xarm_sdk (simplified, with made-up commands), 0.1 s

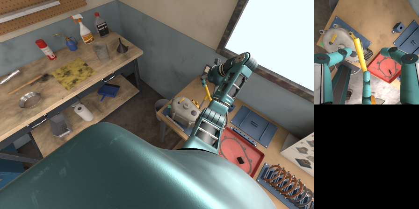R 612 159 316, 14 -3 -99, 15 -99 5, 73, tips 0 -46 152, 38 22 152, -38 22 152. Base. Camera 77 49 889, 36 37 -86, 72 -69 0
arm.set_servo_cartesian([612.2, 158.6, 316.5, 177.2, -7.7, 9.0])
arm.set_gripper_position(417)
arm.move_thumb(0.0, -46.2, 152.3)
arm.move_index(37.8, 21.8, 151.9)
arm.move_middle(-38.0, 22.0, 152.0)
base.move(0.0, 0.0, 0.0)

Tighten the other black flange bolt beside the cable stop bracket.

arm.set_servo_cartesian([620.5, 157.4, 308.3, 176.2, -6.0, 20.2])
arm.set_gripper_position(447)
arm.move_thumb(0.0, -47.4, 152.5)
arm.move_index(41.1, 23.2, 152.0)
arm.move_middle(-41.5, 23.4, 152.3)
base.move(-0.1, 0.0, 0.0)
